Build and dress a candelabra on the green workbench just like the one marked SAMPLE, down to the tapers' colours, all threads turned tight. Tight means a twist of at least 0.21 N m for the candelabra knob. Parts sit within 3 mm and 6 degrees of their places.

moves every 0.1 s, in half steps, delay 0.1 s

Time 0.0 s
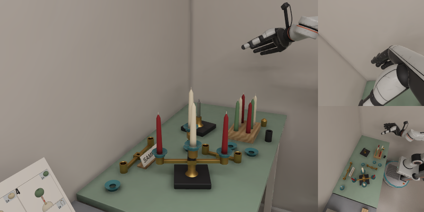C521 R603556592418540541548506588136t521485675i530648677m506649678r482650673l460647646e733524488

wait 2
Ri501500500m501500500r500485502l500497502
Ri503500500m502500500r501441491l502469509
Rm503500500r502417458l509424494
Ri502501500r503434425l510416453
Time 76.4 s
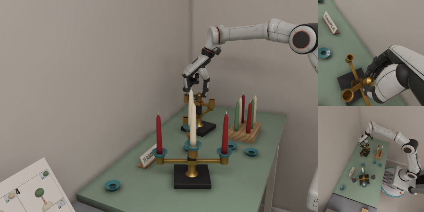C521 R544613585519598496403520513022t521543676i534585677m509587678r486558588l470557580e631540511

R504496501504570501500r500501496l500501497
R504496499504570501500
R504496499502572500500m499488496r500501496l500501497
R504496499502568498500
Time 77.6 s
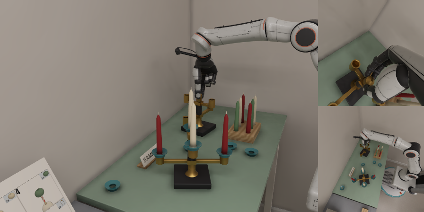C521 R544613585492598483533519592021t522544676i534585678m509588678r485561580l469559572e626536499

R503496490498594498500
R503496490496580497500
R501498490496564499500t499513497
R501496492496538499500t500506499i499497499m500495498
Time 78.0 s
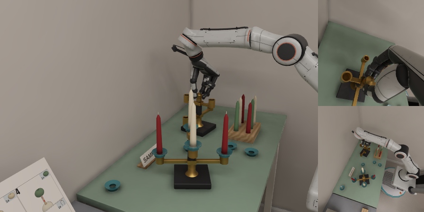C521 R545613585483598491582519553021t522544676i534585678m509588678r485561580l469559572e615548506

Rt500499500i500501500m500501500
R499492494496486499500i500501500
R499488494498462502500t500498500i500501500m500501500
R500488498500438502500t500497500i500501500m500501500
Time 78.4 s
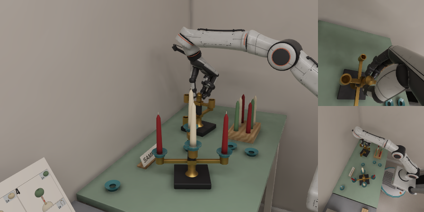C521 R544613585483598490584519551026t522543676i535589678m510590679r485561580l469559572e612553508

R498488500500420500500t500497500i499501499m500502499
R496490499500406500500t500499500
R496494499502402502500t500501500
R498494500501400504500
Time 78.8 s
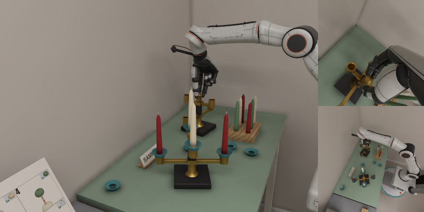C521 R544611585493598482539520590031t522540676i534591678m510593678r485561580l469559572e621541502

R498496498501402504500i500499500r501500500l499500500
R498496498501410504500
R498496498501416504500
R498496498501422504500
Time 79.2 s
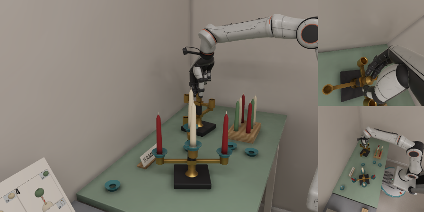C521 R544611585507598481470520593029t522541676i534590678m510593678r486561580l468559572e631533499

R500498498501428504500r499500500l501500500
R500496498501430504500m500499500
R500496498499430504500
R500498498500430502500i500503500m500502500r500498503l501500502
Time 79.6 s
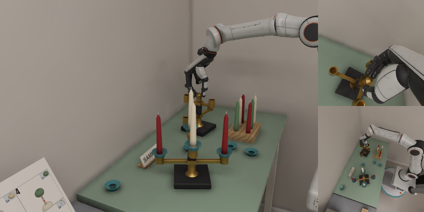C521 R544611585515598488426519564029t522541676i534590678m510592678r486560580l468559572e634532501

R500498498500430502500t499499500r500497509l502497507
R501498496498430502500m500501500r500499507l501498505
R501498496498426502500r500499504l501498507
R503500496498424502500t500499501r500500503l501499506
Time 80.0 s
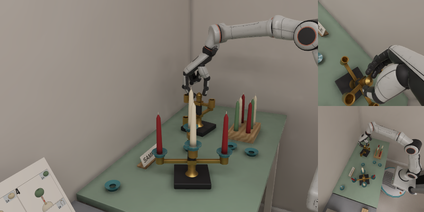C521 R544611585519598498404519518032t522540676i534593678m510594678r486558587l469557578e633536506

R503500496498420502500l501498504
R503500496496420499500r500500503l500500502
R503502496496418499500m499500500r500500503l500500501
R503506494498428500500r500500503
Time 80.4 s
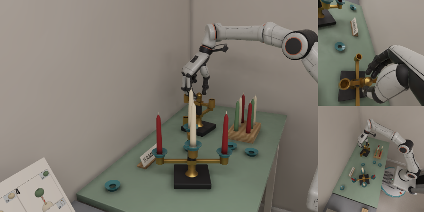C521 R544611585517598509410519460033t521539677i534593678m509594678r486558591l469555584e627546516

R503508494498442500500t500502500m500498500
R501508494496464497500t500506500i500496501m500494500
R502506498496486497500t500502500
R503502496498496498500i500495500m500494500
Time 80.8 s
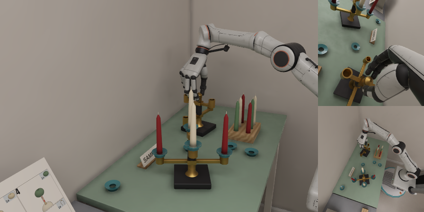C521 R544612585512598514431519430028t522541677i534591678m509590678r486558593l469555584e621558523

Rt500500499i500493499m500494499
Ri500493500m500494500
Rm500500499
Rt501508499i499499499m500498499
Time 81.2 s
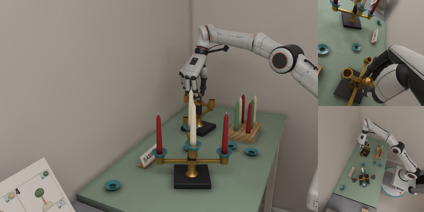C521 R544613584512598514431519430024t521539677i534584679m509584679r486558593l469555584e620560524

R502500500500516500500t501515497i498497498m500495498r500500497l501501497
R502500500500538500500t502516496i498496497m500494497r500500496l501501496
R500500500500558500500t502516496i499494498m500493497r500500496
R500500502500576502500t502517496i499492498m499492497r500500496l501501496
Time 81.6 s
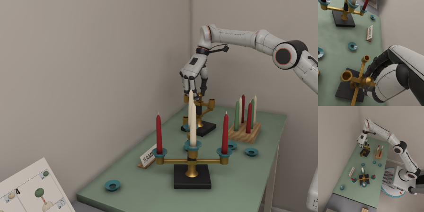C521 R544613585516598511420519444022t521542676i533585678m509585678r486558590l470556581e622556522

R502498500502582502500t503519495i499491498m499491497r500500496
R502498500502582502500r500501496l501501497
R502500500504580503500i498491497m500490496r500501496l500501497
R502500498504578503500r500501496l500501497
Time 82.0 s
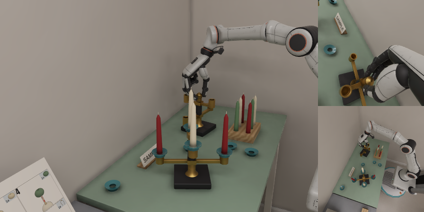C521 R544613585519598499402519499021t520543677i534585678m508585678r486558585l470558577e629542513

R504498499504574501500
R504498499502570500500r499501497l500501497
R503500496502570500500
R503500496502570500500
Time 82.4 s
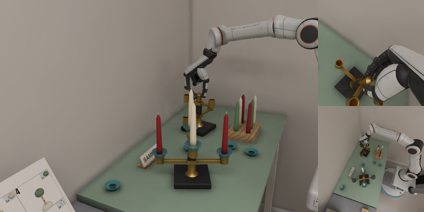C521 R544613585515598489416519551021t521543676i534585678m509586678r486559581l469559573e634534504

R503498494502570498500r500502499
R505498495500570498500
R503500494500572498500
R503500494500576498500
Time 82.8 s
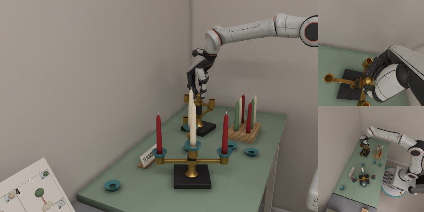C521 R544613585507598483454519587021t521544676i534586678m509586678r486561580l469559572e634532499

R503500492500582498500
R503500492500588498500
R503500492498596498500
R503498492498600498500
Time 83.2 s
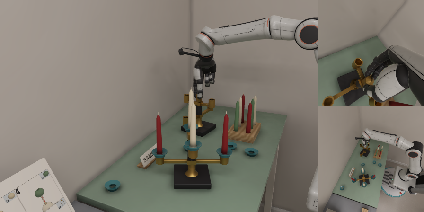C521 R545613585495598482514519597021t521544676i534586678m509586678r486561580l469559572e629534498

R501498492496600497500
R501498490496594497500t501516495
R499500490496580497500
R499500492496562497500t501515496m500490496
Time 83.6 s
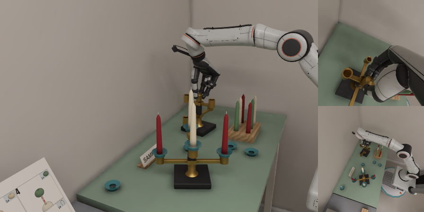C521 R545613585484598489575519563021t522544676i534586678m509586678r486561580l469559572e618544504

R499498492496538499500t501506499i499496499m500495499
Rt500499500i500501500m499500500
R497494495498486500500t500499500i500501500m500501500
R497490495498464500500t500498500i500501500m500501500
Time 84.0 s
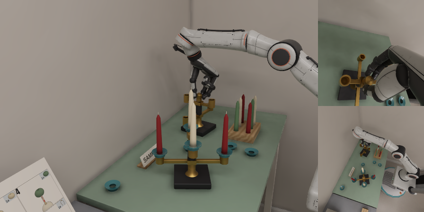C521 R545613585483598492587519545024t522543677i534588679m508587679r486561580l469559572e611553508

R498488498498440500500t500498500i500501499m500501499
R498488500500418502500t500496500i499502499m500503499
R496490499500404502500i499504499m500505499r500500504l501498505
R496492499502400502500t500499500m501505499r500498505l500498505
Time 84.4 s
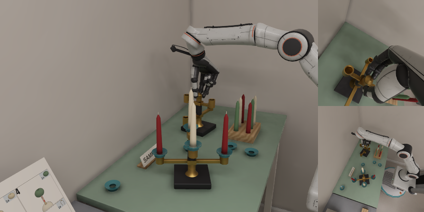C521 R544611585490598483555520581031t522540677i534592678m508591678r486561580l469559572e618544504

R498496500502402502500r500497510l501498508
R498496500501404504500i500499500m501500500
R498496498501410504500r499501505l500500504
R500496498501416504500m500499500r500500503l500500502
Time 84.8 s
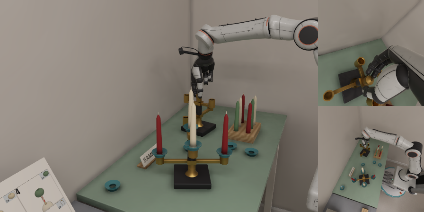C521 R544611585504598480487520597034t522539677i533594678m510595678r486558590l470556581e629534499

R500496498501422504500l500500502
R498496500501426504500m499499500r500499502
R500496500501430504500l501499501
R500498498499430504500l501499501
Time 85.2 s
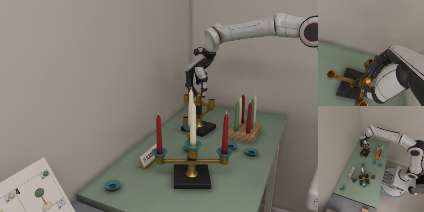C521 R544611585514598486435519573033t522539677i533594678m509594678r486557593l469556583e634532500

R501498496497430504500r500500501
R501498496498428502500
R500498498500430502500
R501498496498426502500
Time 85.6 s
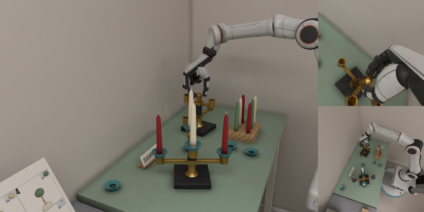C521 R544611584519598495407519530033t522539677i533594678m509594678r486557594l470555584e633535505

R503498496498424502500
R503500496498422502500
R503502496498418500500
R503504496496420497500
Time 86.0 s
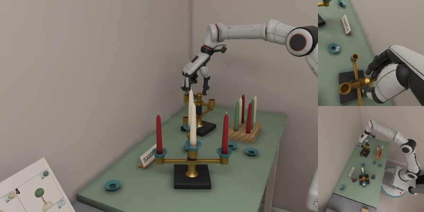C521 R544611585517598507405519474033t522539677i533594678m509594678r486557594l470555584e629542513

R503506494496428497500
R503508494496440499500t500501500i500499500
R503506496496462499500t500505500i500495500m500496500
R503506496
